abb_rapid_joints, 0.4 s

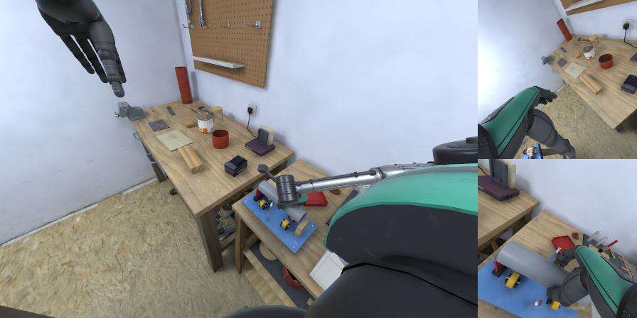R joints 32 85 -67 133 30 -90 143, 315 -385 114, 15 3 -99, 15 -99 0, 43, tips 14 18 124, 23 76 125, 7 77 125, -11 43 56, -22 42 51. L joints 101 12 -57 82 58 -110 57, 497 -7 544, 0 0 -100, -100 0 0, 96, tips 15 12 123, 21 -106 124, 4 -106 125, -13 -107 122, -28 -104 102. Torso joints 404. Base. Head -30 38. Camera 79 -43 625, 68 -39 -62, -50 -87 0
T_ROB_R: MoveAbsJ [32.2,85.0,-67.0,132.5,30.0,-90.0,142.6], vmax, fine, tool0;
T_ROB_R: g_MoveTo 43.3;
T_ROB_R: Set_thumb [14.5,18.3,124.4];
T_ROB_R: Set_index [23.3,76.4,125.3];
T_ROB_R: Set_middle [6.8,76.8,125.1];
T_ROB_R: Set_ring [-10.5,43.4,55.6];
T_ROB_R: Set_little [-22.0,41.8,50.8];
T_ROB_L: MoveAbsJ [100.7,11.7,-57.2,81.8,58.2,-109.9,56.6], vmax, fine, tool0;
T_ROB_L: g_MoveTo 96.0;
T_ROB_L: Set_thumb [15.1,12.0,123.1];
T_ROB_L: Set_index [21.1,-105.7,124.2];
T_ROB_L: Set_middle [4.0,-106.2,125.3];
T_ROB_L: Set_ring [-12.5,-106.9,121.6];
T_ROB_L: Set_little [-28.1,-104.4,102.2];
Set_torso [403.7];
Set_base [0.0,0.0,0.0];
Set_head [-30.0,38.1];

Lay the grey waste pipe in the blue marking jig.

T_ROB_R: MoveAbsJ [29.5,81.4,-69.0,128.3,25.6,-88.0,144.4], vmax, fine, tool0;
T_ROB_R: g_MoveTo 28.6;
T_ROB_R: Set_thumb [18.0,51.8,113.9];
T_ROB_R: Set_index [21.8,57.8,121.4];
T_ROB_R: Set_middle [5.9,59.7,120.1];
T_ROB_R: Set_ring [-10.3,42.8,55.6];
T_ROB_R: Set_little [-21.4,41.4,51.7];
T_ROB_L: MoveAbsJ [100.6,11.8,-57.2,82.0,58.3,-110.0,56.6], vmax, fine, tool0;
Set_head [-30.1,38.1];
